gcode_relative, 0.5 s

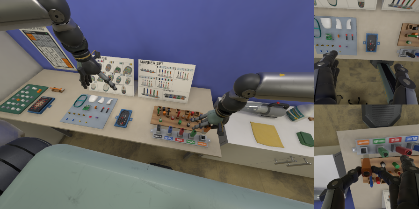R 419 -214 162, 0 -1 -100, -4 100 -1, 17, tips 0 -18 145, 23 82 144, 0 16 146, -23 87 141. L 446 377 330, 0 0 -100, 0 -100 0, 126, tips 0 76 145, 23 -74 147, 0 -74 147, -23 -74 147. Base. Camera 126 16 703, 57 12 -81, 21 -98 0

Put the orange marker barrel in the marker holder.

T1 G91 G1 X-13.4 Y-11.2 Z-25.7 A0.0 B0.0 C0.0 S2.1
